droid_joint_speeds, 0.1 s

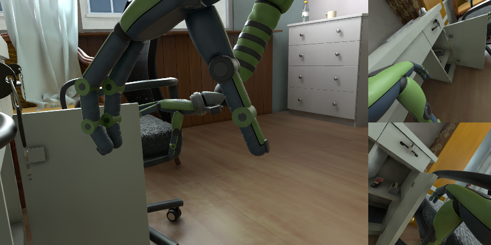R joints 21 65 5 91 -42 -46 -7, 799 -235 463, 56 22 -80, 75 29 60, 118, tips 15 -28 141, 23 110 144, 6 110 144. L joints -15 23 -22 134 24 -15 -34, 542 259 613, 0 0 -100, -100 0 0, 118, tips 15 27 141, 23 -110 144, 6 -110 144. Torso joints 185. Camera 453 507 685, 31 -93 -21, -95 -30 -5

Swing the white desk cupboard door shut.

[0.00, 0.00, 0.00, 0.00, 0.00, 0.00, 0.00, 0.00, 0.000, 0.000, 0.000, 0.000, 0.000, 0.000, 0.000, 0.000, 0.000, 0.00, 0.00, 0.00, 0.00, 0.00, 0.00, 0.00, 0.00, 0.000, 0.000, 0.000, 0.000, 0.000, 0.000, 0.000, 0.000, 0.000, 0.000]
